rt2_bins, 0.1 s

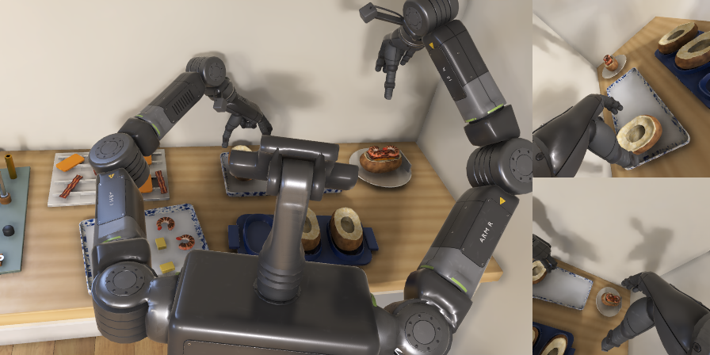R 560 -202 1227, 0 0 -100, 100 0 0, 96, tips 15 -12 123, 21 106 124, 4 106 125, -13 107 122, -28 104 102. L 645 80 961, 0 0 -100, -27 96 0, 86, tips 15 4 125, 23 -98 126, 7 -97 126, -10 -40 66, -21 -39 60. Base. Camera -426 58 1732, 77 -3 -63, 5 -99 11

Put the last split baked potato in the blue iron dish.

0 128 128 128 128 128 128 0 128 128 128 128 128 128 128 128 128 128 128 128 128 128 128 127 128 118 128 128 132 26 128 128 128 128 128 128 128 128 128 128 128 128 128 128 128 128 128 128
